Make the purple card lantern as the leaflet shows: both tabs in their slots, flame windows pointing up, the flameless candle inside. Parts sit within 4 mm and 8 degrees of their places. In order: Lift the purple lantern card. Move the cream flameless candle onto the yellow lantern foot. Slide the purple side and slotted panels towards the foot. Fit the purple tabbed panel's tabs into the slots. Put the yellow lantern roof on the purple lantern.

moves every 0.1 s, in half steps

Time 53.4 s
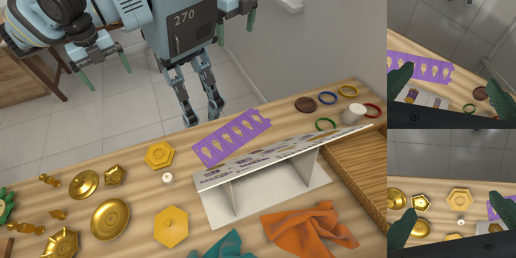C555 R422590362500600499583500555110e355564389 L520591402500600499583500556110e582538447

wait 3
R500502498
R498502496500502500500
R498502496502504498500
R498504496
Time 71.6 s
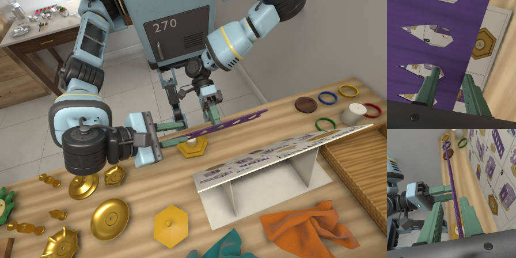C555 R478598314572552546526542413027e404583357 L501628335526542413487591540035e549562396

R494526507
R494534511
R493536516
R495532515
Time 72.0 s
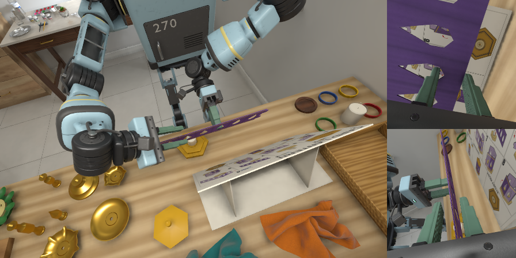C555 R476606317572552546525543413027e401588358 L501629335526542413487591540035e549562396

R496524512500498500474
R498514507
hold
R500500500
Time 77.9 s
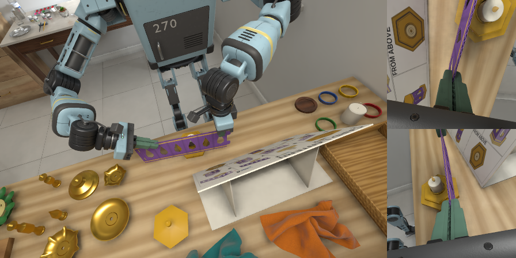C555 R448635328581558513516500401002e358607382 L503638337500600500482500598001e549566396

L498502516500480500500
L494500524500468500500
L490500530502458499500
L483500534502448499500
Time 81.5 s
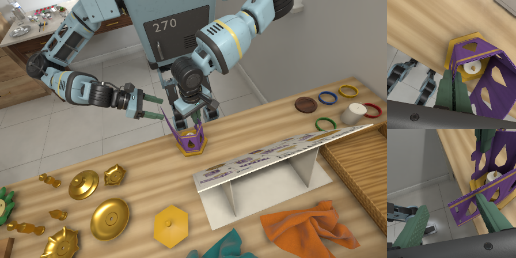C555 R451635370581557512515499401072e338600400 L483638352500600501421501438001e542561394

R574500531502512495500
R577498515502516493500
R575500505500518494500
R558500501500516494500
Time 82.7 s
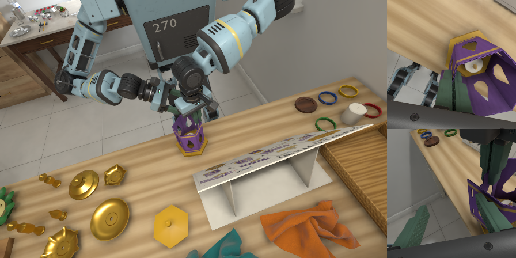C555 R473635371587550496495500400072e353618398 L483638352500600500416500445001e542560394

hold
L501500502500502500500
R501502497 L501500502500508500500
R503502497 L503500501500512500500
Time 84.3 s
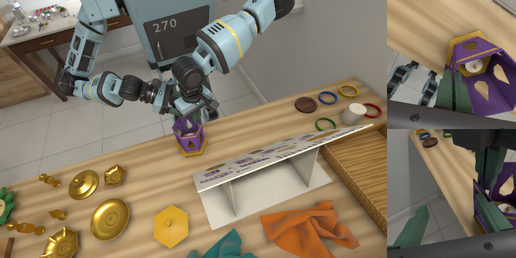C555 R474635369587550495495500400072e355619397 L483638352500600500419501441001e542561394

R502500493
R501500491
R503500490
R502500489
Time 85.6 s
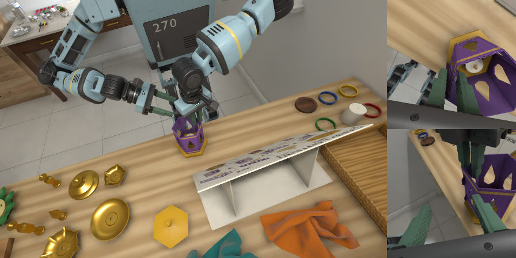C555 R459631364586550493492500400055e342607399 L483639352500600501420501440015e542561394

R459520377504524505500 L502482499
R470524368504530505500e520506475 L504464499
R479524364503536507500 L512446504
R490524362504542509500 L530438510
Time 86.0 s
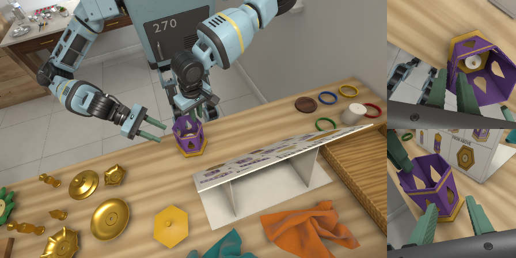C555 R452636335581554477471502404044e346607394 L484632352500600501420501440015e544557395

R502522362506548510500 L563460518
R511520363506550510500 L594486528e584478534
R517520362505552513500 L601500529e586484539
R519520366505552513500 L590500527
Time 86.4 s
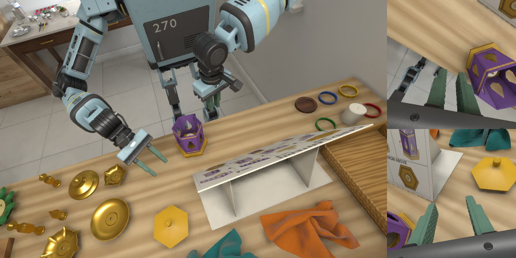C555 R453640305564561453439503421044e362614384 L501626357500600500420500440015e560551402

R513522373504546511500 L566500520
R507520386504540509500 L542500514
R505516412502530506500 L520502507
R502512444501518504500
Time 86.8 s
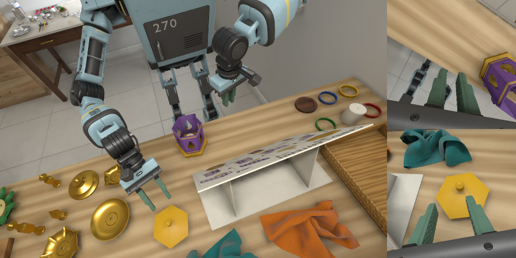C555 R454644281545566440419502441044e382614374 L511626361500600501420500440015e569551407

R500506472 L500500500
R502500493498504501500
hold
hold
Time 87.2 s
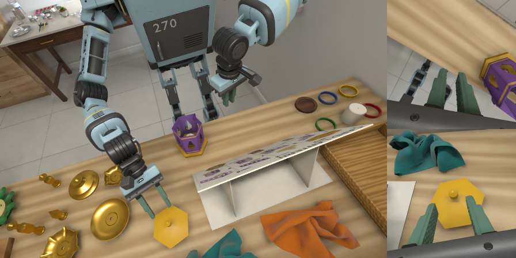C555 R454645277542566438417501445044e385614373 L511626361500600501420501440015e569551407

hold
R500502500
R502506495
R507516484
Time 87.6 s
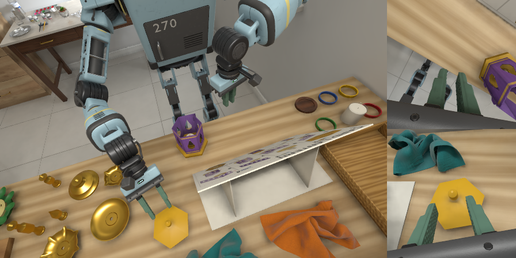C555 R455646276542566438417501445044e386614373 L511626361500600501420501440015e569551407

R514524475
R516530470
R515528473
R513522478
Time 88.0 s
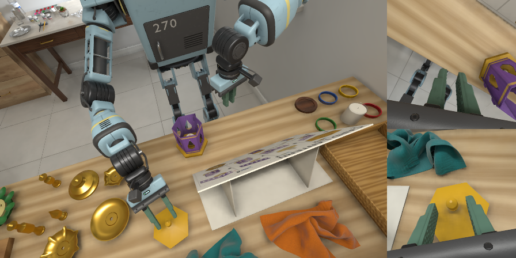C555 R458651271542566438417501445044e394613370 L511626361500600501420501440015e569551407

R509514486500500500460
R504506494500500500460
R499502498500502500466
hold
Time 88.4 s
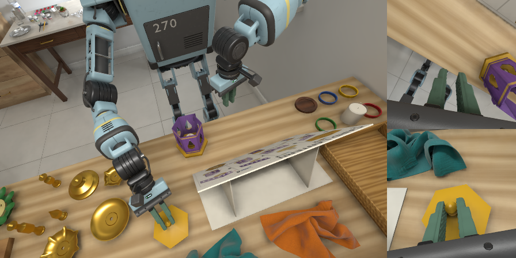C555 R459653269541566438416501445017e397612369 L511626361500600501420501440015e569551407

R500500500500500500500
hold
R501488502
R500470504
R498454518
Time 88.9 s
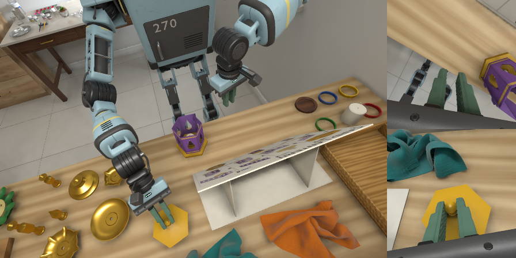C555 R459652269542566438416501445017e396612369 L511626361500600501420501440015e569551407

R498444546
R499438574500498500500
R499430592500494500500
R503426602500486500500
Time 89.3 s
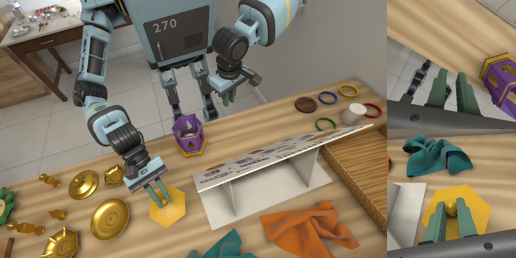C555 R459637284542566438417500444017e383614373 L511626361500600501420501440015e569551407

R509426606502476499500
R515428610502468499500
R520432612500462500500
R527442618500460500500
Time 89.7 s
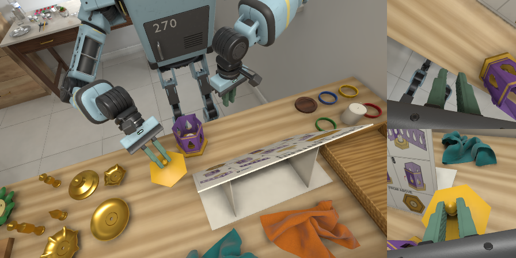C555 R461621308554566448431500427017e371611376 L511626361500600501420501440015e569551407

R534456622500458500500
R541476621502460499500
R544496614502464499500
R539508594500472500500
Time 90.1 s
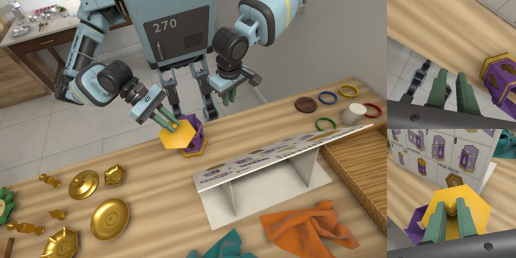C555 R469616334567566466454500411017e368611378 L511626361500600501420501440015e569551407

R531510568500480500500
R519508538502488499500
R508504516
R501500504500498500500
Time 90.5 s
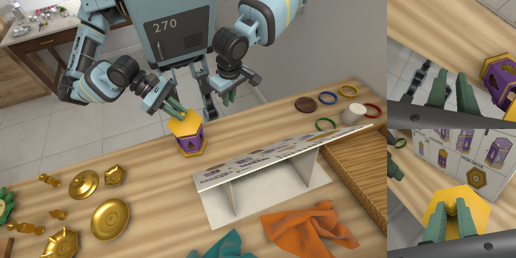C555 R474617343570566473463500407017e369613379 L511626361500600501420501440015e569551407

hold
hold
R500502500
R503508501
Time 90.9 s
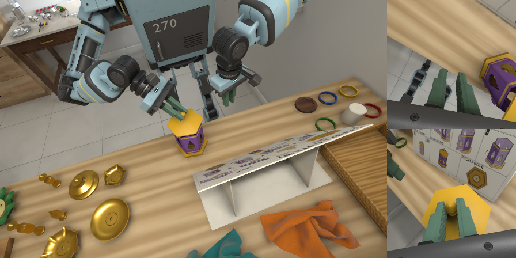C555 R474618343570566473464500407017e369613379 L511626361500600501420501440015e569551407

R503510503
R503510503500498500500
R503510501
R500512500
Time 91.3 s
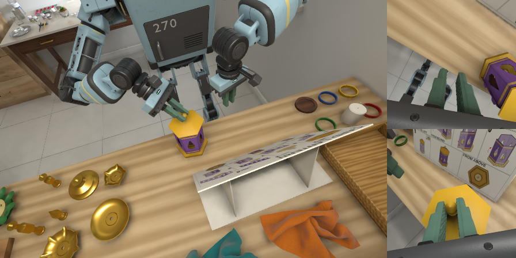C555 R475620344570566473465500407017e369614379 L511626361500600501420501440015e569551407

R499512498
R499510498
R500510500
R501510502
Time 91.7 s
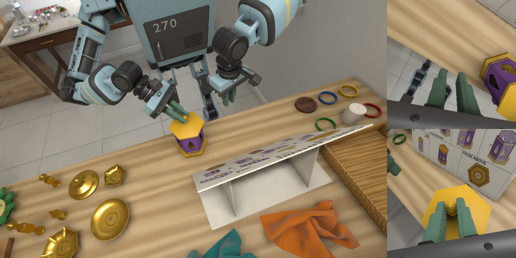C555 R474622344570566473464500407017e368614380 L511626361500600501420501440015e569551407

R500508500
R499506498
R499506498
hold
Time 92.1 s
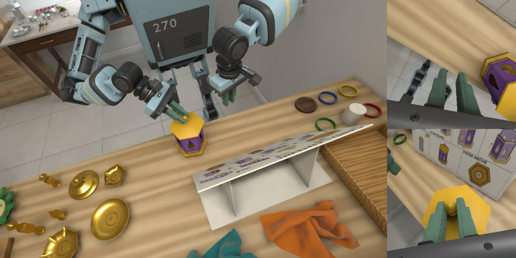C555 R474623344570566473465500406017e368615381 L511626361500600501420501440015e569551407

hold
R499500498500500500500
hold
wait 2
R500500500500500500500
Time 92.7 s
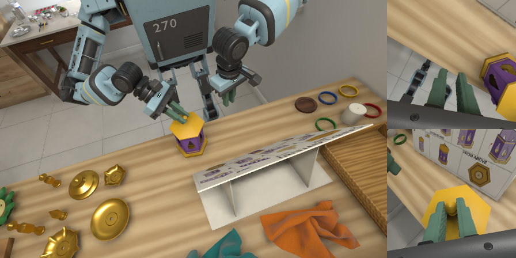C555 R474623344570566474465500406017e368615381 L511626361500600501420501440015e569551407

hold
hold
hold
R500500500500500500523
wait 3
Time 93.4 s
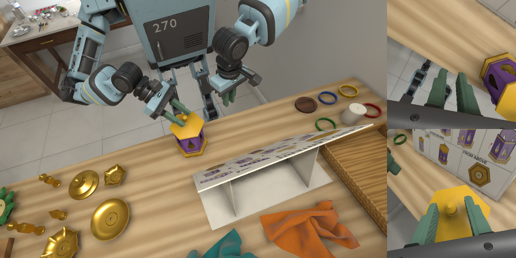C555 R474623344570566474465500406040e368615381 L511626361500600501420501440015e569551407

hold
R487490505499500503500
R471478509
R447466508
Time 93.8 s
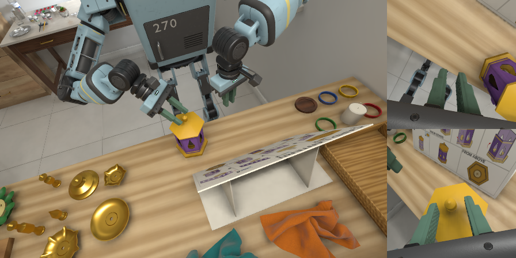C555 R471620345570567473465499407040e366613381 L512626361500600501420501440015e569551407

R426460507
R413462502
R410468494502500499500
R424476493
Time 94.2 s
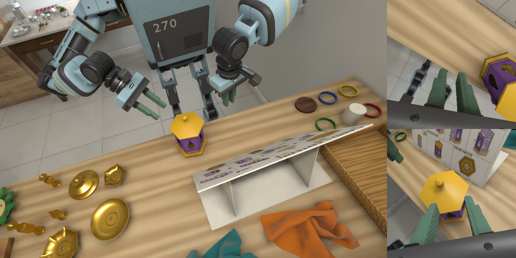C555 R456613346569567473465499406040e349603387 L511626361500600501420500440015e569551407

R447482495
R471492496
hold
hold
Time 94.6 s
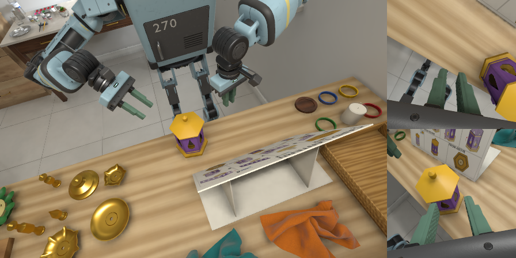C555 R446610345570567474465500406040e342598391 L511626361500600501420501440015e569551407

R502500499
hold
hold
hold
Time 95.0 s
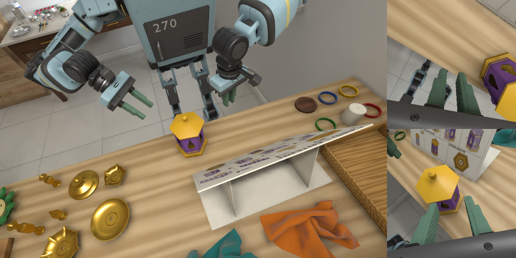C555 R446610345570567474465500406040e342598391 L511626361500600501420501440015e569551407

hold
hold
hold
hold
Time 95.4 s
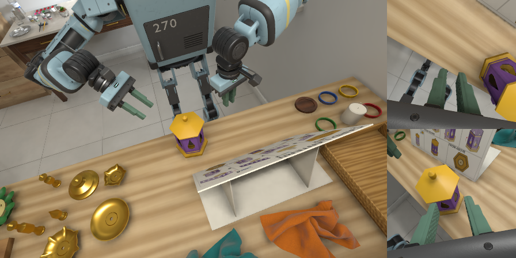C555 R446610345570567474465500406040e342598391 L511626361500600501420501440015e569551407

done
